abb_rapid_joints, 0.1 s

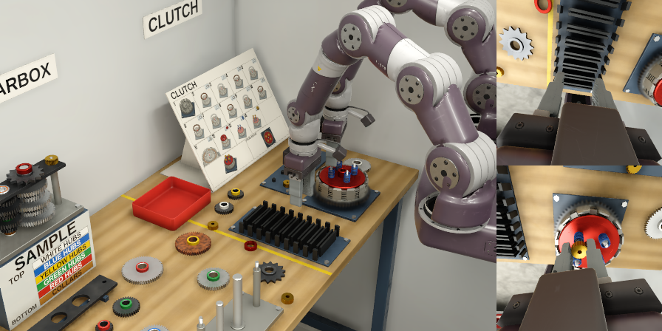R joints 1 26 34 98 0 22 -9, 419 -195 130, 0 0 -100, 12 -99 0, 24. L joints -25 37 21 94 0 28 17, 427 14 135, -1 0 -100, -14 -99 0, 45. Torso joints 856. Base. Camera -35 1343 1019, 36 -79 -50, -91 -41 0
T_ROB_R: MoveAbsJ [1.0,25.7,34.2,98.1,0.4,22.0,-8.6], vmax, fine, tool0;
T_ROB_R: g_MoveTo 23.7;
T_ROB_L: MoveAbsJ [-25.4,36.9,20.8,94.1,0.4,28.4,17.1], vmax, fine, tool0;
T_ROB_L: g_MoveTo 45.1;
Set_torso [856.3];
Set_base [0.0,0.0,0.0];

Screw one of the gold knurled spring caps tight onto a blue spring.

T_ROB_R: MoveAbsJ [1.1,25.8,34.3,98.1,0.4,21.8,-8.6], vmax, fine, tool0;
T_ROB_R: g_MoveTo 0.0;
T_ROB_L: MoveAbsJ [-25.4,36.9,20.9,94.2,0.4,28.4,17.1], vmax, fine, tool0;
Set_base [-0.1,0.0,0.0];
